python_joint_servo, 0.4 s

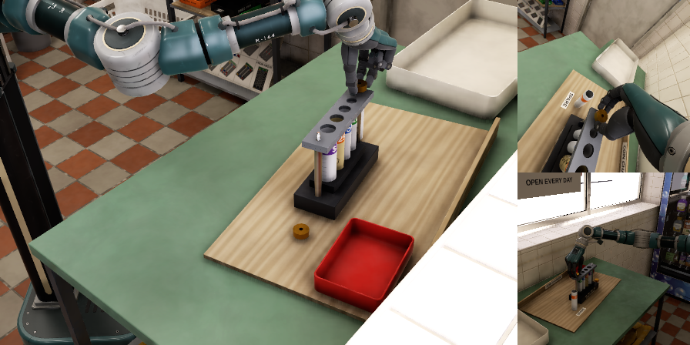R joints 78 40 -62 55 96 -74 -45, 689 -242 179, -2 -1 -100, 58 82 -1, 23, tips 16 28 124, 24 65 124, 6 65 125, -10 43 56, -22 42 51. Torso joints 694. Base. Camera 530 -1219 748, -3 79 -61, 100 -1 -5
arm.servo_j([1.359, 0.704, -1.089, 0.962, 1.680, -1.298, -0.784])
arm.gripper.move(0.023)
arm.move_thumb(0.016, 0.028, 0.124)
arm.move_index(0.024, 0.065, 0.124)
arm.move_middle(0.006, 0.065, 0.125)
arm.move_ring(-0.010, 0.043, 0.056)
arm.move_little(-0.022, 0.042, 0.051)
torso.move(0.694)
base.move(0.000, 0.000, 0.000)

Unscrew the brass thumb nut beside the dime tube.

arm.servo_j([1.357, 0.828, -1.207, 1.317, 1.283, -1.103, 0.141])
arm.gripper.move(0.030)
arm.move_thumb(0.015, 0.024, 0.124)
arm.move_index(0.024, 0.070, 0.125)
arm.move_middle(0.006, 0.070, 0.125)
arm.move_little(-0.021, 0.041, 0.052)
